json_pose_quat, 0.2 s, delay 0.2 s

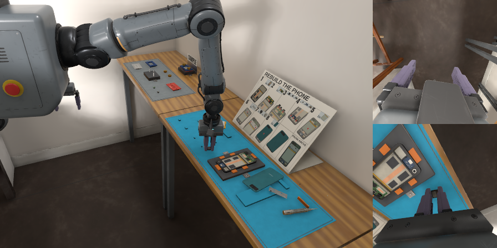R 74 -643 873, 0 0 -100, 13 99 0, 16. L 463 -22 891, 0 0 -100, 0 -100 0, 94. Base. Camera -787 -368 1572, 82 -17 -55, -18 -98 3
{"right": {"position": [0.074, -0.643, 0.873], "rotation": [0.000, 0.064, 0.998, 0.000], "gripper": 0.016}, "left": {"position": [0.463, -0.022, 0.891], "rotation": [0.000, 1.000, 0.000, 0.000], "gripper": 0.094}, "base": [0.000, 0.000, 0.000]}

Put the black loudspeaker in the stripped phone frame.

{"right": {"position": [-0.017, -0.682, 0.870], "rotation": [0.000, -0.105, 0.995, 0.001], "gripper": 0.014}}
